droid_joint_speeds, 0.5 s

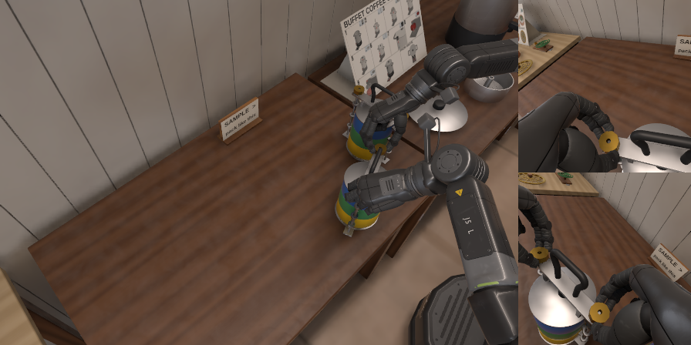R joints 100 9 -90 59 98 -52 25, 614 92 189, -19 28 -94, 85 52 -1, 21, tips 14 29 124, 23 66 125, 7 64 125, -10 40 62, -21 40 56. L joints 98 49 -86 103 54 -84 105, 587 237 189, 23 -25 -94, -73 -69 1, 21, tips 15 -28 124, 24 -65 125, 6 -64 125, -10 -40 61, -21 -39 56. Torso joints 247. Base. Camera 507 728 883, 35 -47 -81, -81 -58 -1

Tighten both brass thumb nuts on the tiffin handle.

[0.33, -0.13, -0.47, 0.43, -0.81, -0.25, 2.21, 0.94, 0.000, 0.002, 0.000, 0.000, 0.000, 0.000, 0.000, -0.002, 0.000, 0.000, 0.001, -0.006, -0.001, 0.001, -0.005, -0.12, 0.22, 0.15, -0.30, 0.78, 0.78, -1.76, 0.94, 0.000, 0.000, 0.000, 0.000, 0.000, 0.000, 0.000, 0.000, 0.000, 0.000, -0.001, -0.006, -0.001, -0.002, -0.005, 0.001, 0.000, 0.000, 0.000]
